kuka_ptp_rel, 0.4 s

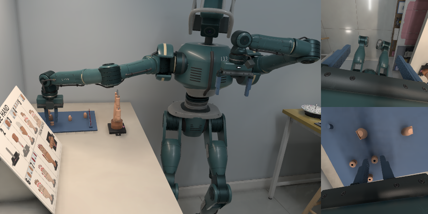R joints 86 41 104 72 84 75 57, 148 -732 39, -12 -3 -99, -20 98 0, 28. L joints 116 25 -88 109 -63 95 -94, 350 44 280, 0 0 -100, 0 -100 0, 110. Torso joints 350. Base. Camera 1390 -327 586, -94 8 -34, 6 100 7

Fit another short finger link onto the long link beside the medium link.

R: PTP_REL {A1 -1.23, A2 0.37, A3 1.81, A4 -0.83, A5 0.32, A6 -1.16, A7 0.37}
L: PTP_REL {A1 0.00, A2 -0.06, A3 -0.01, A4 -0.05, A5 0.00, A6 0.00, A7 0.01}
